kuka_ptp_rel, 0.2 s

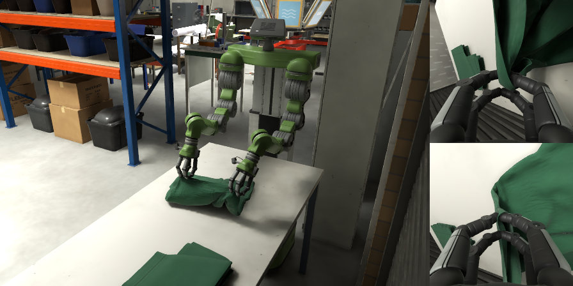R joints -10 22 45 49 137 117 -26, 687 -102 905, 36 1 -93, -93 7 -36, 0, tips 18 -9 144, 18 5 142, -18 4 142, -18 -5 142. L joints 1 6 51 62 38 -97 17, 699 166 910, 61 -15 -78, -76 17 -63, 0, tips 18 10 144, 18 -6 142, -18 -5 142, -18 5 142. Torso joints 637. Base. Camera 1835 730 1702, -79 -46 -41, -51 86 1

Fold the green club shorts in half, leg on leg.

R: PTP_REL {A1 0.69, A2 -0.70, A3 0.99, A4 1.43, A5 1.06, A6 -0.78, A7 -1.98}
L: PTP_REL {A1 -0.17, A2 1.22, A3 1.41, A4 -1.34, A5 0.09, A6 -3.17, A7 2.97}
L: GRIP(0.0)
L: SET_thumb({thumb_x 0.7, thumb_y -1.1, thumb_z 0.1})
